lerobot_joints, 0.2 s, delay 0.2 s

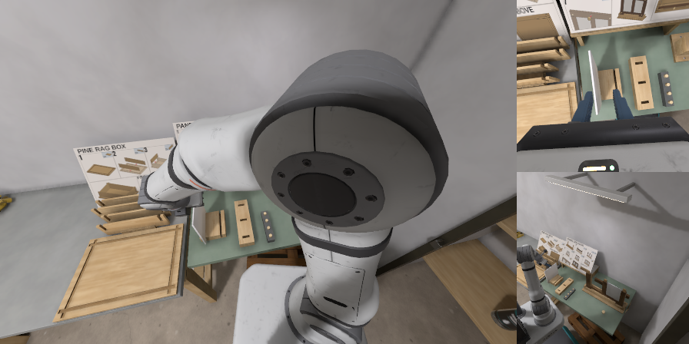R joints -68 11 122 -37 39 83, 309 394 263, 43 6 -90, 20 -98 3, 34. Torso joints 535. Base. Camera 3 155 766, 68 4 -73, 6 -100 0
{"j1.pos": -68.1, "j2.pos": 11.3, "j3.pos": 122.0, "j4.pos": -36.6, "j5.pos": 39.3, "j6.pos": 83.2, "grip.pos": 31, "t1.pos": 535.0, "forward.pos": 0.0, "left.pos": 0.0, "turn_left.pos": 0.0}

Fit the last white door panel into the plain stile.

{"j1.pos": -69.9, "j2.pos": 12.8, "j3.pos": 120.4, "j4.pos": -36.3, "j5.pos": 38.9, "j6.pos": 82.6, "grip.pos": 31, "t1.pos": 535.0, "forward.pos": 0.0, "left.pos": 0.0, "turn_left.pos": 0.0}
